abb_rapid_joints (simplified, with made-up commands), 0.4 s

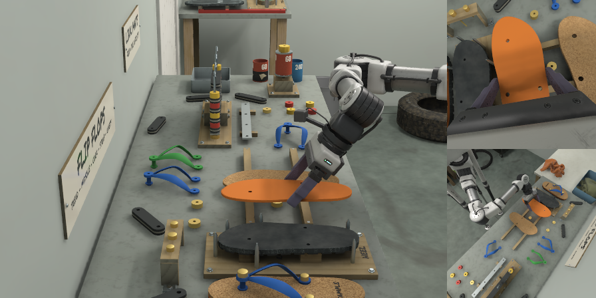R joints 38 86 -85 123 -126 95 87, 744 148 82, 59 -6 -81, -10 -99 0, 96. Torso joints 582. Camera 975 1447 711, -6 -92 -38, -100 7 0
MoveAbsJ [37.7,86.5,-84.9,122.7,-126.4,95.4,86.9], v10, fine, tool0;
g_MoveTo 96.0;
Set_torso [581.9];

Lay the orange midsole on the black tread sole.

MoveAbsJ [22.6,87.4,-85.3,112.6,-127.2,97.4,90.9], v300, fine, tool0;
g_MoveTo 93.0;
